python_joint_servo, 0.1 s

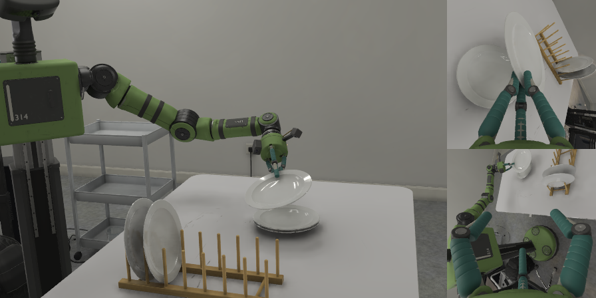R joints 88 47 -49 85 -52 91 -24, 480 -130 464, -3 82 -57, 96 -13 -23, 102. L joints 20 51 31 48 -94 80 -6, 508 592 139, 79 -38 -48, 28 -48 83, 10. Torso joints 698. Camera 1728 -178 598, -87 43 -25, 45 89 -4
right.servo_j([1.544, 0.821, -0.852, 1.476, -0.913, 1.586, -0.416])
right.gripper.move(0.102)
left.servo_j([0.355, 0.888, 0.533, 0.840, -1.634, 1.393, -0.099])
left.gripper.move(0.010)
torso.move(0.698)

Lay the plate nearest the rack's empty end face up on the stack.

right.servo_j([1.543, 0.823, -0.851, 1.477, -0.912, 1.586, -0.416])
left.servo_j([0.277, 0.854, 0.623, 0.760, -1.589, 1.340, -0.065])
left.gripper.move(0.000)
